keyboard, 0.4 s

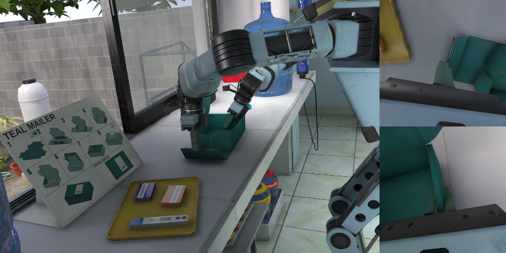R 102 498 1486, -52 83 20, 36 0 93, 9. L -30 454 1151, -2 100 -6, 37 6 93, 0. Base. Camera 524, -4 31 95, 99 11 0

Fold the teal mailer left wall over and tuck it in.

R> x2 L> d6 r9 w13
